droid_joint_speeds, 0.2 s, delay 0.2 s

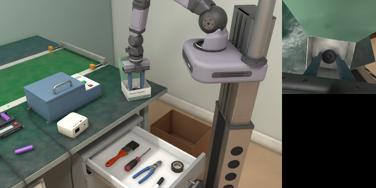R joints 35 54 116 -2 10 42, 348 -200 782, 0 -1 -100, -96 -27 0, 48. Torso joints 885. Camera 405 1030 1512, -6 -85 -52, -100 7 0

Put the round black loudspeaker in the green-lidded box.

[0.00, 0.00, 0.00, 0.00, 0.00, 0.00, 0.51, 0.000]
